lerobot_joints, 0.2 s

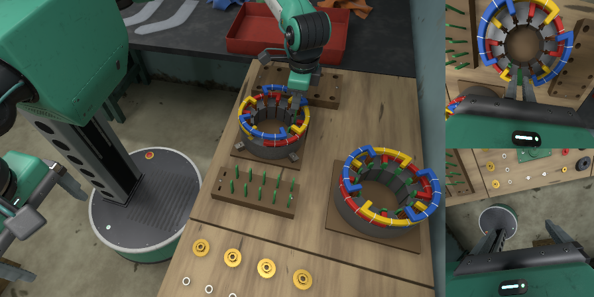R joints 10 123 5 127 -54 82 -147, 373 -397 361, 0 0 -100, 0 -100 0, 110. L joints 89 30 -89 88 -91 90 -121, 641 125 169, -1 0 -100, -2 100 0, 12. Torso joints 586. Base. Camera 679 -437 729, -26 53 -81, 94 32 -9
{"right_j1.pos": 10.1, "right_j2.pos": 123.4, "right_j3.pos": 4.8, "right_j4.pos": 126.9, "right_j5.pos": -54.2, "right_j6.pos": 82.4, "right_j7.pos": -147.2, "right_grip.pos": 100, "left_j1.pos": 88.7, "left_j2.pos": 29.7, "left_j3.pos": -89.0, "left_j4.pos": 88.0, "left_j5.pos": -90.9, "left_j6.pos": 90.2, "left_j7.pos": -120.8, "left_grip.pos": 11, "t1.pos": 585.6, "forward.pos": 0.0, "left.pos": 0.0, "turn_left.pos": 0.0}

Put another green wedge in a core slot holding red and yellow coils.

{"right_j1.pos": 10.2, "right_j2.pos": 123.4, "right_j3.pos": 4.8, "right_j4.pos": 126.9, "right_j5.pos": -54.2, "right_j6.pos": 82.4, "right_j7.pos": -147.2, "right_grip.pos": 100, "left_j1.pos": 88.4, "left_j2.pos": 29.6, "left_j3.pos": -89.2, "left_j4.pos": 87.7, "left_j5.pos": -91.2, "left_j6.pos": 89.8, "left_j7.pos": -120.9, "left_grip.pos": 7, "t1.pos": 585.6, "forward.pos": 0.0, "left.pos": 0.0, "turn_left.pos": 0.0}
